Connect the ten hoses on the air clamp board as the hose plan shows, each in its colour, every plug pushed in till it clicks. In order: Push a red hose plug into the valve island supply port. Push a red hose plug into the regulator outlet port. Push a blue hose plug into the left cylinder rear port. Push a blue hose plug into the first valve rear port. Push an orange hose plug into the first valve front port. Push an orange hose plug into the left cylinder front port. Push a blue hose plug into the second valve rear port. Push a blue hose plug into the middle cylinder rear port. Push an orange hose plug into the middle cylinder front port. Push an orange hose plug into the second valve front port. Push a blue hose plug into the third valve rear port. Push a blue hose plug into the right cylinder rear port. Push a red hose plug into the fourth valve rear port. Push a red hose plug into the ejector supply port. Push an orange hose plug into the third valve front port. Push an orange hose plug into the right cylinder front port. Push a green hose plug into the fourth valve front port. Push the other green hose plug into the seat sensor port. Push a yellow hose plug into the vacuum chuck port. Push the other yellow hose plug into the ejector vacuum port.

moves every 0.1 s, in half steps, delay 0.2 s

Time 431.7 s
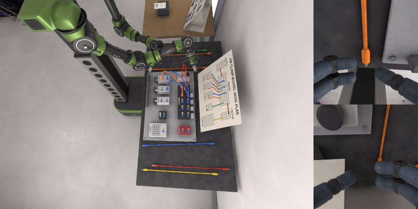C569 R544768424533594507494495600024t500479630i512520630m488520631e442720411 L452788440467594510485506401023t500521629i512480630m488480630e402736502

L499504502
L498510503
L496520505
L495526506
L495530506
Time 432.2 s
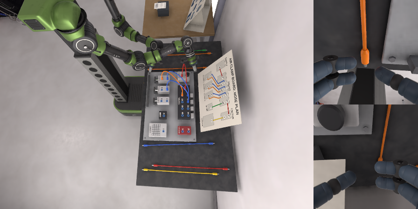C569 R544768424534594507494495600024t500479630i512520630m488520631e442720411 L452789440467594510485505401023t500521629i512480630m488480630e402736502

L496530505
L498528503
L499524502
L497518500
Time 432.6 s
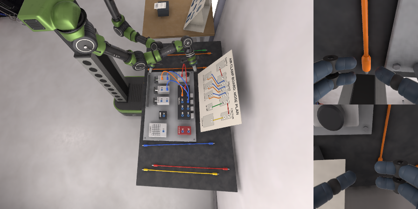C569 R544768424534594507494495600024t500479630i512520630m488520631e442720411 L451794441467594510485505401023t500521629i512480630m488480630e402736503

L498512499
hold
hold
Lt500502501
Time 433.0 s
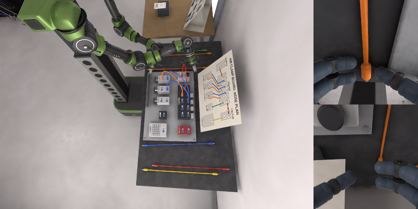C569 R544768424534594507494495600024t500479630i512520630m488520631e442720411 L451796441467594510485505401022t500520629i512480630m488480630e402736503

Lt500497501i500504500m500504500
Lt500496501i500505500m500505500
hold
Lt500495500i500504500m500505500
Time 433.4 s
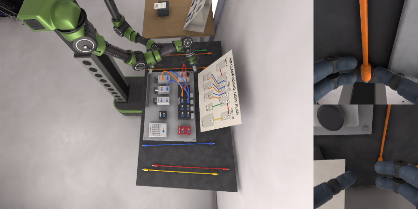C569 R544768424534594507494495600024t500479630i512520630m488520631e442720411 L451797441467594510485505401017t500517629i512482630m488483630e402736503

Lt500495500i500504501m500505500
Lt500495500i500504501m500505500
Lt500495500i500504501m500505500
Lt500501500i500505501m500499500
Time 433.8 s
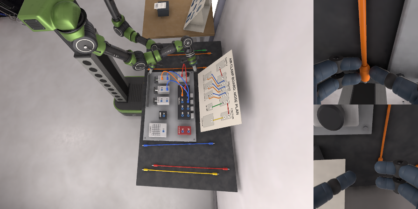C569 R544768424534594507494495600024t500479630i512520630m488520631e442720411 L451797441467594510485505401008t500512630i512487630m488488631e402736503

Lt500497498i500502499m500503498
L497502500t500491494i500506497m500507496
Lt500486491i500508495m500511495
Lt500486491i500510495m500512494
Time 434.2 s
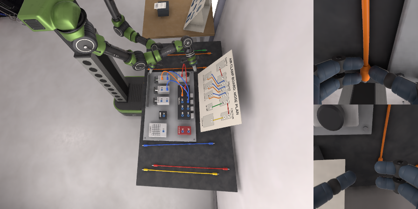C569 R544768424534594507494495600024t500479630i512520630m488520631e442720411 L451797441467594510485505401006t500511629i512488630m488488631e402736503

hold
hold
hold
hold
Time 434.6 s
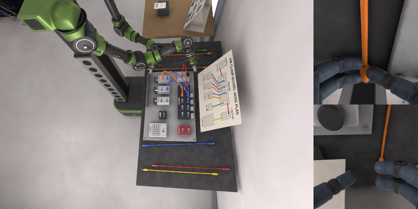C569 R544768424534594507494495600024t500479630i512520630m488520631e442720411 L451797441467594510485505401004t500509628i512488630m488488632e402736503

R499514514 L489488502
R500530530 L473476502
R500556550 L442472503500504500500t500490494i500509495m500511494
R498572562 L414476504500506500500t500492496i500507496m500509495
R496580558498500499500 L401484505500508500500
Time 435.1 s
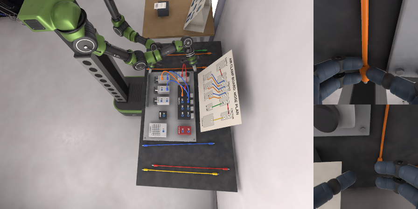C569 R545773428533594507494495600024t500479630i512520630m488520631e443719413 L447794441467594510485505401004t500509628i512488631m488488632e399736504

R496576548 L405488506500506500500
R497564533 L424492505500506500500
R497550523 L443494502
R499530514 L464496500
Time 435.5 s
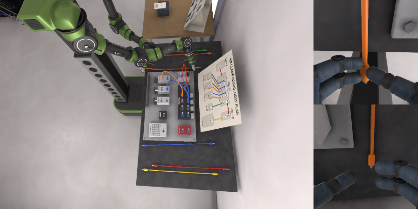C569 R545784435534594506494496600024t500479630i512520630m488520631e446716417 L434792442468594511481506402004t500509628i512488631m488487632e391736512

hold
L493498500499500502500
hold
L498500499
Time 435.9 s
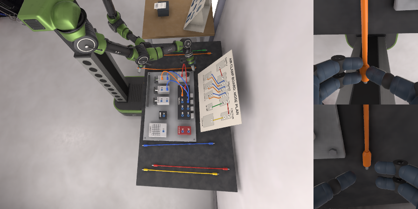C569 R545788437534594506494495600024t500479630i512520630m488520631e447715418 L429791442468594512480505402004t500509628i512488631m488487632e389735514

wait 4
L497500500
hold
hold
R497504500 L498500499
R496510502501498498500
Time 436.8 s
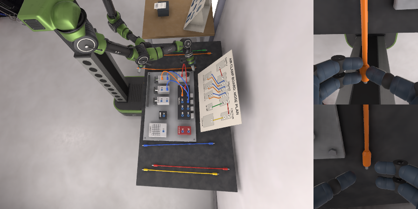C569 R545788437534594506494495600024t500479630i512520630m488520631e447715418 L429792442467594511480505402004t500509628i512488631m488487632e389735514

R495518504
R494524505501496498500
R495528504
R495528504
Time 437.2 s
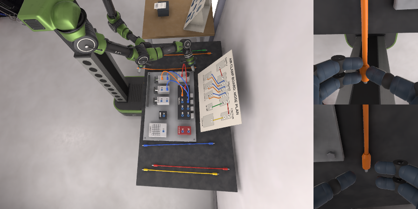C569 R544791438534594507493495600024t500479630i512520630m488520631e447715419 L429792442467594511480505402004t500509628i512488631m488487632e389735514

R496526502502498501500
R497522500
R497516500
R498512499500500500500
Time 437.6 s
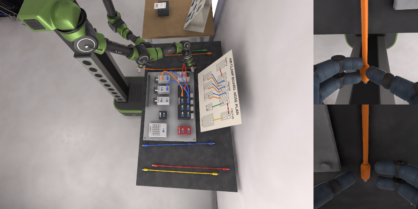C569 R544795438534594508492494600024t500479630i512520630m488520631e448714419 L429792442467594511480505402004t500509628i512488631m488487632e389735514

hold
hold
hold
Rt500504500i500496500m500496500
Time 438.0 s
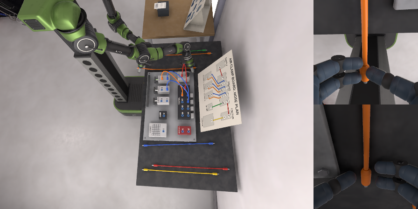C569 R544797438534594508492494600024t500479630i512520630m488520631e449713419 L429792442467594511480505402004t500509628i512488631m488487632e389735514

Rt500505500i500495500m500495500
Rt500505500m500495500
Rt500505500i500496500m500495500
Rt500505500i500496501m500495500
Rt500505500i500496501m500495500
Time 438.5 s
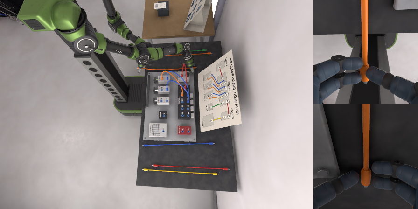C569 R544797438534594508492494600013t500484629i512515630m488515631e449713419 L429792442467594511480505402004t500509628i512488631m488487632e389735514

Rt500505500i500496501m500495500
Rt500501500i500499500m500499500
Rt500506496i500496498m500495497
Rt500511492i500492495m500491494
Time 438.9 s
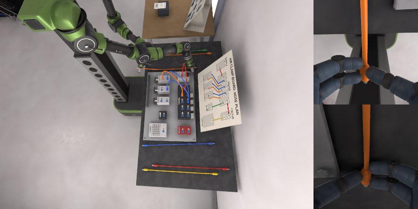C569 R544796438534594508492494599007t500488630i512512631m488512632e449713419 L429792442467594511480505402004t500509628i512488631m488487632e389735514

Rt500514490i500489494m500488493
hold
Rt500512493
Rt500508496i500492496m500491495
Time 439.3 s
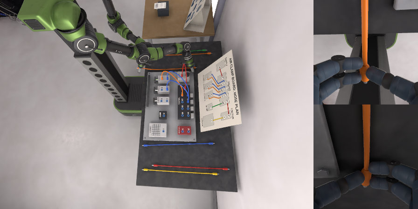C569 R544797438534594508492494600004t500490627i512512630m488512631e449713419 L429792442467594511480505402004t500509628i512488631m488487632e389735514

hold
hold
R498490499503502500500t500510494i500490495m500489494 L500492503500500497500
R501480498506504499500t500512493i500489495m500488493 L501484508499502494500
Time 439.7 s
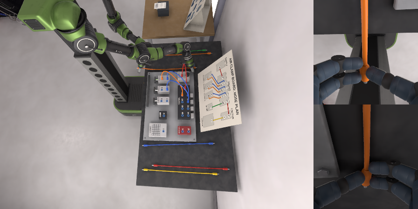C569 R544797438534594508492494600004t500490628i512512630m488512632e449713419 L429792442467594511480505402004t500509628i512488631m488487632e389735514

R504466498517510498500t500510494i500490495m500489494 L504480521497504488500
R504454498527516498500t500508496i500492496m500491495 L509480532495506481500
R504442498539522495500 L514482548492508471500
R504430501549526495500 L521484559491510466500
